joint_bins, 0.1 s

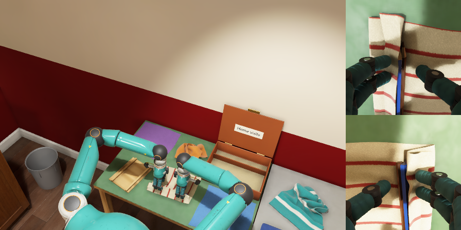R joints 130 56 -89 106 101 -80 -107, 492 -73 33, 0 0 -100, -100 -7 0, 31, tips 0 -25 145, 12 23 147, -12 23 147. L joints 132 52 -90 105 -78 79 83, 488 46 35, 0 0 -100, 100 7 0, 30, tips 0 24 145, 12 -23 146, -12 -23 147. Torso joints 296. Base. Camera -341 -406 1336, 68 32 -66, 43 -90 0

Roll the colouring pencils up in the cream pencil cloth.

127 128 128 128 127 128 128 62 128 128 128 128 128 128 128 128 128 128 128 128 128 128 128 128 61 128 128 128 128 128 128 128 128 128 128 128 128 128
